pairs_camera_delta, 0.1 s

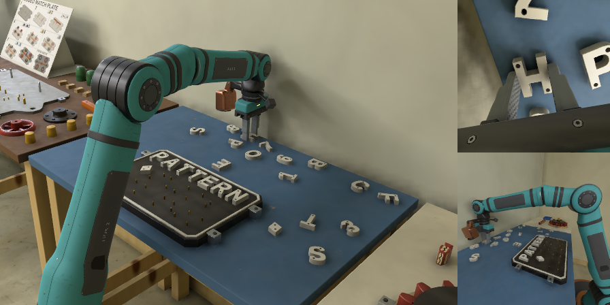R 67 -57 1554, -4 89 45, -64 32 -70, 34. Camera 652, 4 -89 -44

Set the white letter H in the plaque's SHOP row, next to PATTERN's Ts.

position x=+0 y=-7 z=-4 rotation rx=+0.0 ry=+0.0 rz=+0.1 grip=-10
